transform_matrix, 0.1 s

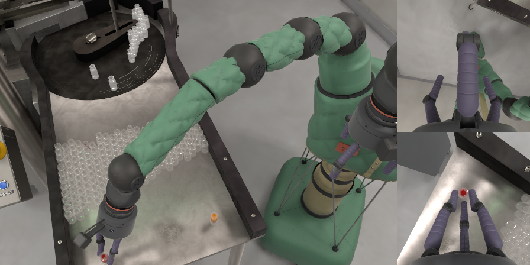R 779 -517 41, 46 -10 -88, 26 -94 24, 25. L 487 -90 306, 0 0 -100, 0 -100 0, 102. Camera 938 -206 874, -55 -26 -80, -42 91 0
right matrix: 0.850 0.258 0.460 0.779 0.336 -0.937 -0.096 -0.517 0.406 0.236 -0.883 0.041; gripper: 0.025
left matrix: 1.000 0.000 -0.002 0.487 0.000 -1.000 0.002 -0.090 -0.002 -0.002 -1.000 0.306; gripper: 0.102

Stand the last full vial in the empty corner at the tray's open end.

right matrix: 0.848 0.258 0.463 0.779 0.337 -0.937 -0.096 -0.517 0.409 0.238 -0.881 0.029; gripper: 0.022
left matrix: 1.000 0.000 -0.001 0.487 0.000 -1.000 0.001 -0.090 -0.001 -0.001 -1.000 0.306
